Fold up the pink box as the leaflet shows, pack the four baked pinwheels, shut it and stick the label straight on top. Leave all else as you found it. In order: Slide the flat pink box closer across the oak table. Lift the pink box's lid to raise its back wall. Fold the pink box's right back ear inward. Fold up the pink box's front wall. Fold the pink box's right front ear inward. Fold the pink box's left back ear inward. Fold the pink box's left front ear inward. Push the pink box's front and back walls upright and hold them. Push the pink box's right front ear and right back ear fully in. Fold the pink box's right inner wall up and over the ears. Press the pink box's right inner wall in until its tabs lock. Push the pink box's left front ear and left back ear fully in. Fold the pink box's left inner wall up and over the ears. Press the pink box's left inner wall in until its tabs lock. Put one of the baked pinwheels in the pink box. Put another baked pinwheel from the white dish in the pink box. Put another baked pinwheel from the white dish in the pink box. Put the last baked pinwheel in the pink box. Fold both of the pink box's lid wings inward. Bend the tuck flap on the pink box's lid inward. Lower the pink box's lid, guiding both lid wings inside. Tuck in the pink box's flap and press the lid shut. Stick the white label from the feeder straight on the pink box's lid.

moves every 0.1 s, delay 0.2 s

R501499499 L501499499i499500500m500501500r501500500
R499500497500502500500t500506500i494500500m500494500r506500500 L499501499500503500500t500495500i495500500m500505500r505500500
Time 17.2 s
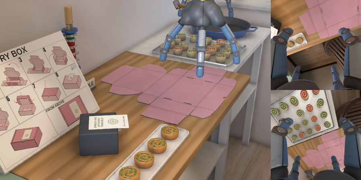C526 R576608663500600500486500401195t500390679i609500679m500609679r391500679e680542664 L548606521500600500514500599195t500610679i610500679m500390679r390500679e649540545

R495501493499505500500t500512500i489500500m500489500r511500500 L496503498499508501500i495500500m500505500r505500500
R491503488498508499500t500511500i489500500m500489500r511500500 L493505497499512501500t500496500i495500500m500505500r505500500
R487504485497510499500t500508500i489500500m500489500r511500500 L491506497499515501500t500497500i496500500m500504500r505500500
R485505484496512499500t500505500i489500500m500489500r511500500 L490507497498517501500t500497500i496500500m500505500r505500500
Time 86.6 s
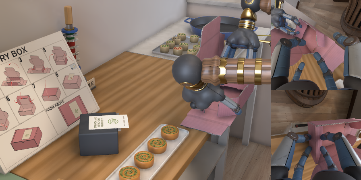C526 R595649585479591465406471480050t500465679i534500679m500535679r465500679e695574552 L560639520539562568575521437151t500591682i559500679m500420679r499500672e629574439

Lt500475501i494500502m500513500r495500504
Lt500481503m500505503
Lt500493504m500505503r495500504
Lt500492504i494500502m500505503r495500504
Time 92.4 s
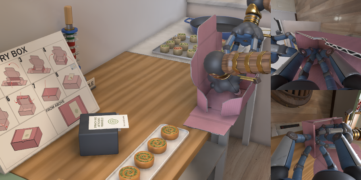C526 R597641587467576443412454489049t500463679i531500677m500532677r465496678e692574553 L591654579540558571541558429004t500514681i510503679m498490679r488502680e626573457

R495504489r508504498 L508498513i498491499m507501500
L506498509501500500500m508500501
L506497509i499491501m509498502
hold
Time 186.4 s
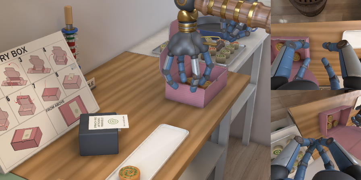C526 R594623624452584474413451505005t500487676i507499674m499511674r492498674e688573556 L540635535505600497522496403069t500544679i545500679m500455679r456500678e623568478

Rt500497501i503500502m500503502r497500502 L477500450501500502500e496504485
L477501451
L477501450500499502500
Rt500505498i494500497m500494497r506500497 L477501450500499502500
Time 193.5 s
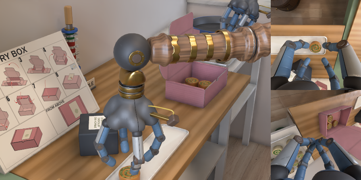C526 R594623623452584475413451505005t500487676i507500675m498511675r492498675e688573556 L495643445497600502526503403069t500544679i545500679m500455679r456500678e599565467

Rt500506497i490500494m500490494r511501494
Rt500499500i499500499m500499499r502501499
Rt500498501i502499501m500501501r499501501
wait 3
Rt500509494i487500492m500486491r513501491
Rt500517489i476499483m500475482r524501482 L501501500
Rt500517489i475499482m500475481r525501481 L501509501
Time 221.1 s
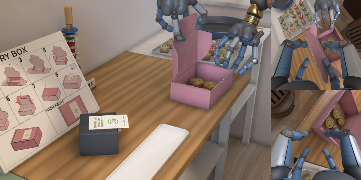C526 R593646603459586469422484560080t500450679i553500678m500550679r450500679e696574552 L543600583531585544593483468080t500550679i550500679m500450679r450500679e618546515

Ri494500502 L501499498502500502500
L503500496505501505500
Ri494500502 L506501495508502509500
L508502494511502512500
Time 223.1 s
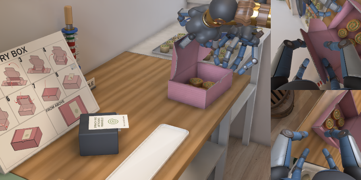C526 R593646602458585469422484560080t500450679i552501679m500550679r450500679e695574552 L552606578483547587566571474080t500550679i550499679m500450679r454498678e660565479

Ri487498498 L501519498508502507500i495507498r490496503e502497508
L499507499501501502500i495508498r489497503e500496511
Ri487498498 L498493501494501496500e499492519
L497483502489501491500r491499502e497487530
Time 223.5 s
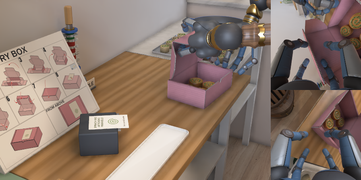C526 R592646602458585469422484560080t500450679i552501679m500550679r450500679e695574552 L552611577480535591558580482080t500550679i549501678m500450679r452494679e663562484

Ri486498498 L494482503487500488500i498504499r494500501e492484537
L492484504487500486500i499502500r497500501e484486534
Ri485498498 L492488503489500487500r499501500
L493491502492500490500i500501500r501502499
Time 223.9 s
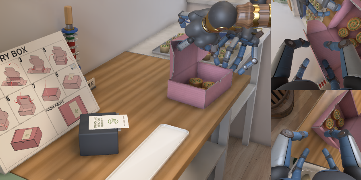C526 R592646602458585469422484560080t500450679i552500679m500550679r450500679e695574552 L550604579489555583572562468080t500550679i547505678m500450679r444496681e659556497

Ri484498497 L496494501495500494500i500499500r502503499
Lr503503499
Li501498500r504502499
Ri484498497 Li501497500r504501499
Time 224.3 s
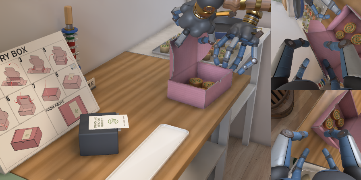C526 R592646602458585469422484560080t500450679i551500679m500550679r450500679e696574552 L548603579494561579576554464080t500550679i548504678m500450679r446499680e654555502

Li501497501
Li501497501
L500500499
Ri483498496 L499500499
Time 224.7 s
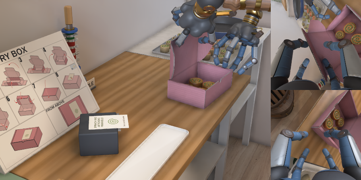C526 R592646602458585469422484560080t500450679i551500679m500550679r450500679e696574552 L548603580494561579576554464080t500550679i549500679m500450679r450500679e654555502

hold
Li500501500
hold
Ri483498496
Ri482498496 L502498497
R502504499502500498500 L508494491
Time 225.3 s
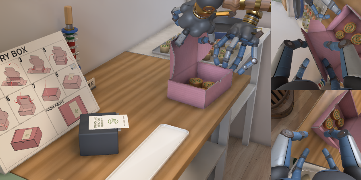C526 R592646602458585469422484560080t500450679i551500679m500550679r450500679e696574552 L548603580494561579576554464080t500550679i550500679m500450679r450500679e654555502

R502501499502500499500 L515489485
R502498500501500499500 L520485479
R503494501501500500500 L519483473
R504489502i490498497 L506483467
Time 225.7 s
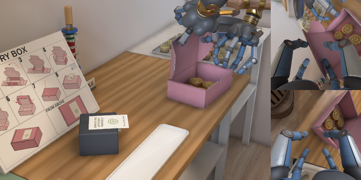C526 R592645602458585468422484560080t500450679i547500679m500550679r450500679e696574552 L552600575493561579576555465080t500550679i550500679m500450679r450500679e661555499

R505483505i502500500 L492485462500501499500
R509479513i512501503 L483487457
R512478519i514502503 L477490455
R511479521499501500500 L476492457499501499500
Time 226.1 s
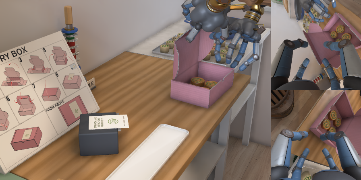C526 R594640604458585469422483560081t500450679i537498676m500550679r450500679e696574552 L553593561494561579576554464080t500550679i550500679m500450679r450500679e660558495

R506480522497502499500 L476497463498500497500
R496482522495503499500 L474509474496500493500
R487484521494503499500 L473519484494501491500e454515477
R485487517494503499500 L476521490493501491500e459515470
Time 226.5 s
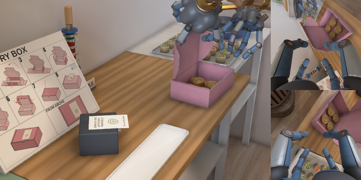C526 R597630615457584467424486563081t500450679i549500678m500550679r450500679e689573555 L541592543497564577579549462080t500550679i550500679m500450679r450500679e646563490

R488490512495503499500 L482519494494500492500e466511473
R491491510496503500500e476496508 L486517496495499493500e472505484
R491490510497502500500 L486517496496500494500
R490491510497502500500 L484518496496500493500
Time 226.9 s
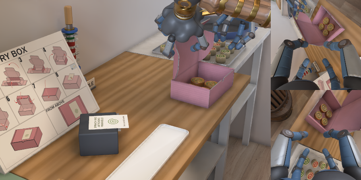C526 R591625622456581462427492568081t500450679i549500678m500550679r450500679e677572560 L532601540507571570584533457080t500550679i550500679m500450679r450500679e630568479

R489492513496503499500 L482519497495500492500e471487525
R488492512496503499500 L482520497494500492500e470482532
R482492510497502500500 L478523497492500491500e464475538
R477493507498501500500 L475527497491500490500e453468539
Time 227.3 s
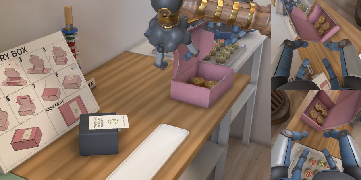C526 R587622627455579459429497570081t500450679i549500678m500550679r450500679e668569565 L526609539516574565587522455080t500550679i550500679m500450679r450500679e617562489

R472494504 L474522505492500491500e453470527
R468496502 L478512520494500494500
R471497496 L485504530496500498500
R479498489 L495500535
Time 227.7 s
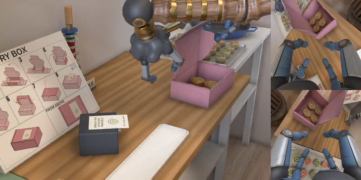C526 R574620630455578457430499571081t500450679i549500678m500550679r450500679e658565570 L515620542528577557588503453080t500550679i550500679m500450679r450500679e598551501

R487499485 L504499532499499501500
R492500485 L511499523
R495500489 L511499513
R497499495
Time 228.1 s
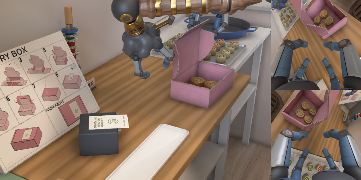C526 R566620625455579457430499571081t500450679i549500678m500550679r450500679e656565568 L515620556529578555588501453080t500550679i550500679m500450679r450500679e597547505

L501500500
hold
hold
hold
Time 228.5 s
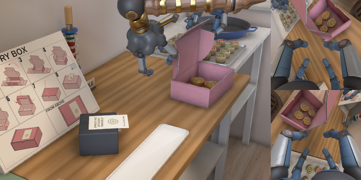C526 R566620624455578457430499571080t500450679i549500678m500550679r450500679e656565568 L516620557528579555588502453080t500550679i550500679m500450679r450500679e599547505

hold
R501499498 L502498498
hold
L501499498
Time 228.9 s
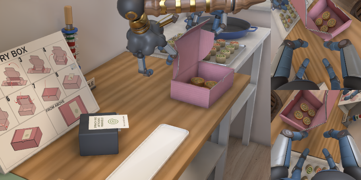C526 R566620624455578457430498571080t500450679i549500678m500550679r450500679e656565567 L516620557528578555588502453080t500550679i550500679m500450679r450500679e599548505

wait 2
L506500499
R501499498 L512500499501499501500
R501499495500499500500 L517499500501498501500
R502499491500498501500 L519498502
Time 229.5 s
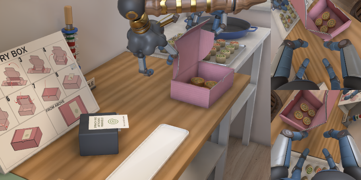C526 R566620624455578457430499571080t500450679i549500678m500550679r450500679e656565567 L518620557528578555588502453080t500550679i550500679m500450679r450500679e602549505

R502499485501496501500 L518499504500500501500
R502500480501495501500 L517500506e513502503
R499500479501496501500 L516501509
R496501479501497501500t500499500 L516502511501501500500
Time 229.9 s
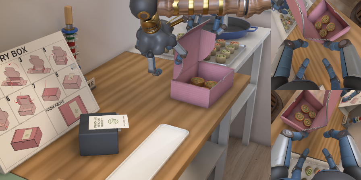C526 R566620619456578456426497567080t500451679i549500678m500550679r450500679e659566565 L526620559525579556589504455080t500549679i550500679m500450679r450500679e611552505

R499504480501495504500 L517504507504505502500
R505507482502492508500 L518507500507509505500t500501500
R510509484502489511500 L518509495509511506500
R512511485502488512500t500498501 L518511494510512506500
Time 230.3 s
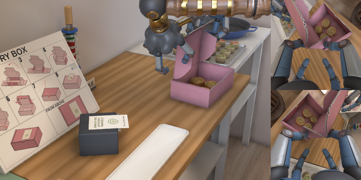C526 R566621612456577454422493562079t500451678i549500678m500550679r450500679e664568562 L532622562526577558586508450080t500549679i550500679m500450679r450500679e616555502

R511513487502488512500i501500501 L515513494511512506500
R509513488502489512500t500498501i501499501 L514514495511511506500t500501501
R508514489502489513500 L512514495511511507500
R508514490502489513500 L511514496511511507500e498505490
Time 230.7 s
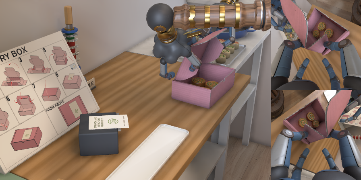C526 R570627605451570448414474545081t500450679i550501679m500550679r450500679e670570560 L540627560531570564573526437080t500550679i550499679m500450679r450500679e619560495

R506512492503489513500 L509513496511511507500t500501500e495503492
R505511494504490512500 L507510496510510508500e495503492
R504510496503493508500i500498500 L505507497507507506500
R503509497502497504500i499498499 L503504498504504503500i500502499
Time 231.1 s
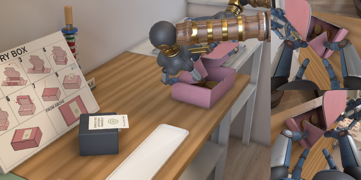C526 R573632602448563442415457530082t500449679i551501679m500550679r450500679e672571561 L543632559534564569560542432081t500551679i550499679m500450679r450500679e618562490

R501507498501499502500 Lt500499500
R500508499t500499500i498497499 L501500499
Ri498495499
Rt500495501 Lt500499499
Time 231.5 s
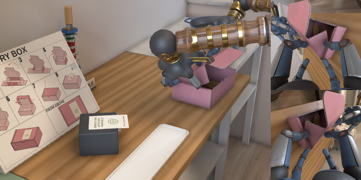C526 R574634601448561440416452525077t500454678i551503679m500550679r450500679e671570561 L544634558536561570554548431082t500551679i550500678m500450679r450500679e618562489

R499505500t500494502i497494500 Lt500499499i500500501
Rt500493503
Rt500492503 Li500499500m500502500r501500500
Rt500492503i496494499 Lt500496499i495499498m500506498r506500498
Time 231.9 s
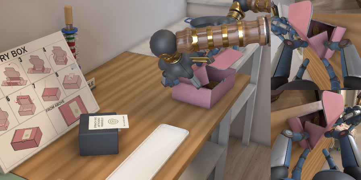C526 R574635601448561440415453526077t500454677i551501679m500550679r450500679e671570562 L544634558536561570554548431081t500551679i550501679m500450679r450500679e618562489

Rt500491503i496494499 L500499501t500494499i492500498m500509498r508500498
L500500502t500499501i501500501m500498501r499500501
Rt500490503 L500500501t500501501
Ri496495499 Lt500502501m500495501
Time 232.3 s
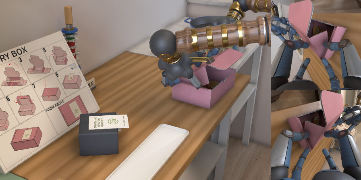C526 R574635601448561440415453526077t500453678i551500679m500550679r450500679e671570562 L544634559536561570554548431075t500548679i547500678m500454678r455500678e617562490

Rt500489504i496495499 Lt500502500r495500501
Rt500488504 Lr495500501
Ri496496499 L499497498r494500501
L496492494r494501501
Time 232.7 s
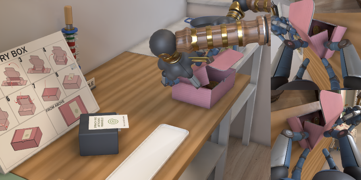C526 R573634601448561440415453526078t500453678i550499679m500550679r450500679e671570562 L544634559535562570554548431080t500550679i549500679m500451679r453500678e617562490

Rt500487503i496497499 L498482491501500500500r498501500
L505470490r501500500
L511462491500500500500t500499500e518505496
Rt500486503i496498499 L514459491e518504497
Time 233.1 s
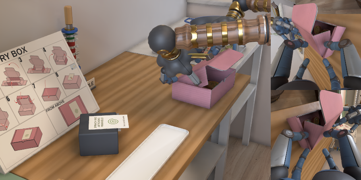C526 R573634601448561440415454526079t500452678i549498679m500550679r450500679e671570562 L544624555535562571554549431081t500551679i550500679m500451679r449500679e620563488

Rt500486504 L515465494499500502500e519504494
Rt500485504i497499500 L516476499496501506500e521505490
L518486503494502510500e521509478
L518494505492501512500e516514460
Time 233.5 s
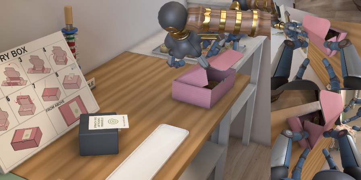C526 R573634601448561440415453526079t500452678i548499679m500550679r450500679e671570562 L550612553531566568551549429080t500550679i550500679m500451679r450500679e630566484

Rt500485503 L518498506491501513500e506516447
Rt500484503i499500499 L517498506492501513500e495514442
L516498506493501513500e484510442
Ri501500500 L517498507492501513500
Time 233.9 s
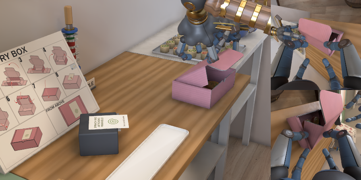C526 R573634601448561440415453526079t500452678i547499678m500550679r450500679e671570562 L558610556516581557539548421080t500550679i550500679m500451679r450500679e633572463

L519499508492501514500e483502463
L520500509491501515500
Ri502500500 L522501508490500516500
L522499509490501516500
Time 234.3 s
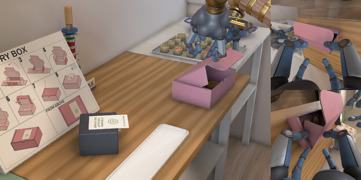C526 R573634601448561440415453526079t500452678i548499678m500550679r450500679e671570562 L563611558500588547530545416080t500550679i550500679m500451679r450500679e626573446

L520499508490501516500
Rt500485503i502500501 L520499509490501515500
L520500508490501515500
L518504506492500514500
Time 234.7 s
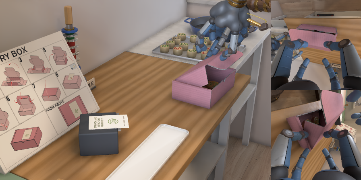C526 R573634601448561440415453526079t500452678i550500679m500550679r450500679e671570562 L573610562476592532517536408080t500550679i550500679m500451679r450500679e627574447

L514508504495500512500e507500502
L509513502499500510500
L504518500502500508500
Ri500499500 L502520499504500507500
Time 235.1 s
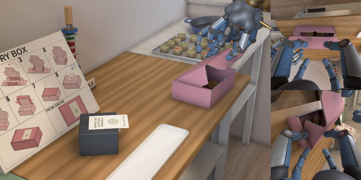C526 R573634601448561440415453526079t500452678i550500679m500550679r450500679e671570562 L577613564462589526512533406080t500550679i550500679m500451679r450500679e629574447

L499518500505500506500
L497518501505500506500
L496518502504501507500
L494516504504501507500
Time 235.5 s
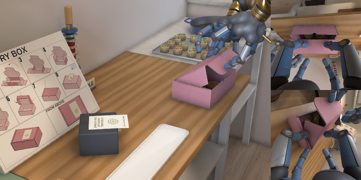C526 R573634601448561440415453526079t500452678i550500679m500550679r450500679e671570562 L577621564453583532509540409080t500550679i549500679m500451679r450500679e626573440

L491514506505500507500i501501500
L491514505502500503500
L492515504499500498500
L493514503497499495500i501500501
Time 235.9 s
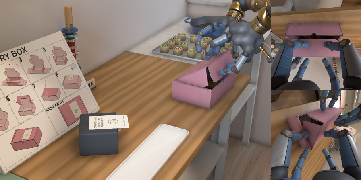C526 R573634601448561440415453526079t500452678i550500679m500550679r450500679e671570562 L574628566447577536505545411080t500550679i549500678m500451679r450500679e625573438

L495511502495499494500
L497506501
L499502501499500498500i499498500m501500500
L500501500
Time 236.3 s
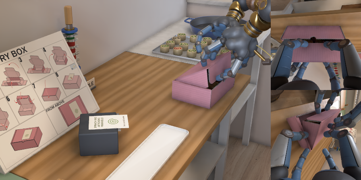C526 R573634601448561440415453526079t500452678i550500679m500550679r450500679e671570562 L572633567453582532508540409080t500550679i551502679m499450679r450500679e628574443

Lr501501500
Li499497500
L499501500m502500500
L497502501498500498500i498497500
L496503502496500494500i498496500
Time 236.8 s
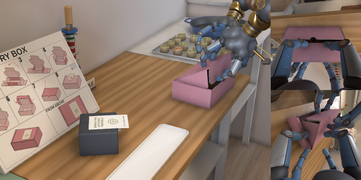C526 R573634601448561440415453526079t500452678i550500679m500550679r450500679e671570562 L572633567454583532508540409080t500550679i551502679m499450679r449499679e628574444

L497505501493500490500m502501500r502502500
R501506499 L500506500491500487500i497496499m503502500
R501503499501500501500 L501504499492499488500
R502500501 L503503498494500491500i496498499
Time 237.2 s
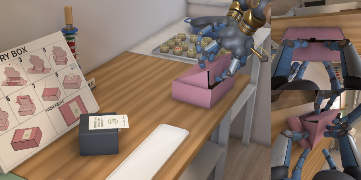C526 R573634601448561440415453526079t500452678i550500679m500550679r450500679e671570562 L571634568462589526511532406082t500550679i552500680m499449679r450499679e631573453

R506494505501500501500t500485504 L504502497
R512488512500500500500 L504500496498500498500t500498500i496498499m503502500r502503499
R520484524t500496501 L505499496r503503499
R524477531t500509498 L505500497498500496500i496499499m503504499r503503499
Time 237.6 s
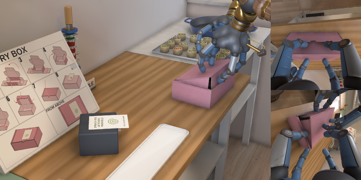C526 R576632604448561440415454526093t500438682i550500679m500550679r450500679e671570562 L572635567471594519514524404082t500550679i550499679m499448679r449499679e633573457

R523468525t500512497 L503503498494500491500t500501500m503504499
R517463515 L501507499491500487500t500501500i500501500
R512466508t500504499 L500510499491500487500i502502500
R508474503 L500512499492500489500
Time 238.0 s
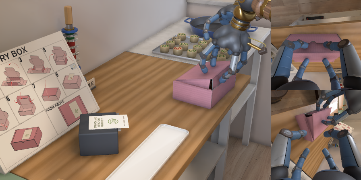C526 R584621615448561440416453526083t500448679i550500679m500550679r450500679e671570565 L574636566479597514516518403080t500549679i547498678m501450679r451501679e635572465

R504486500500500500500 L500510499494500492500r500499500e504492530
L500506498496500494500m501502500r499498501
R501499498 L502500498
L501496498m500501500r499498501
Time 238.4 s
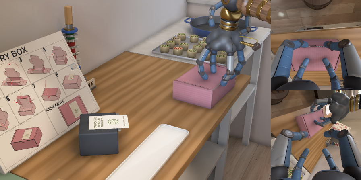C526 R587613617448561441416453526081t500450679i550500679m500550679r450500679e671570565 L574641566494600504518505402079t500550679i549500678m501451678r452502678e636569477

L501490499m499500500
L500487499m498498501
L501491498
Lm499498500
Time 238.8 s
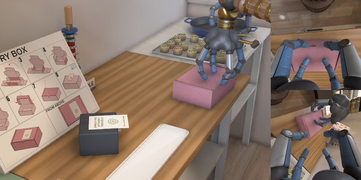C526 R587612616448561440416453526081t500450679i550500679m500550679r450500679e671570565 L574638566495600503518504402078t500550679i549500678m501452679r450500679e636569477

hold
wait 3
R500499498
R499500498 L500500498
hold
